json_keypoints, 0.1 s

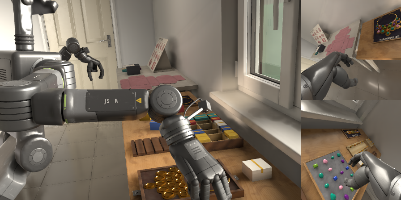R 65 -775 95, 1 0 -100, -17 -98 0, 46, tips 15 16 124, 24 78 126, 7 77 125, -10 40 66, -21 39 59. L 515 300 174, 0 0 -100, -100 0 0, 47, tips 15 -16 125, 24 -78 125, 6 -78 126, -10 -40 66, -22 -39 59. Base. Camera -340 -1070 466, 65 71 -28, 72 -69 -8
{"right": {"points": [64.3, -775.2, 215.3, 70.7, -742.7, 95.3, 59.2, -807.7, 95.2], "thumb": [15.1, 16.4, 123.9], "index": [23.6, 77.5, 125.5], "middle": [6.7, 77.4, 125.5], "ring": [-9.5, 40.2, 66.1], "little": [-21.0, 39.1, 59.2]}, "left": {"points": [514.4, 300.0, 294.0, 481.2, 300.2, 173.8, 548.5, 300.3, 174.1], "thumb": [14.9, -15.8, 124.7], "index": [23.9, -78.0, 125.5], "middle": [5.8, -78.2, 125.8], "ring": [-9.6, -40.5, 65.6], "little": [-21.5, -39.5, 59.1]}, "base": [0.0, 0.0, 0.000]}

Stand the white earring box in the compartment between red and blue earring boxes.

{"right": {"points": [8.7, -821.1, 213.8, 20.5, -790.0, 93.9, -1.5, -852.1, 93.7], "thumb": [15.2, 16.3, 123.9], "index": [23.5, 77.7, 125.5], "middle": [6.7, 77.5, 125.4], "ring": [-9.6, 39.9, 65.8], "little": [-20.7, 39.1, 59.3]}, "left": {"points": [514.5, 300.0, 293.2, 481.1, 300.3, 173.1, 548.3, 300.4, 173.3], "thumb": [14.9, -15.9, 124.7], "index": [23.8, -78.2, 125.5], "ring": [-9.6, -40.5, 65.7], "little": [-21.3, -39.1, 58.3]}, "base": [0.0, -0.1, 0.000]}
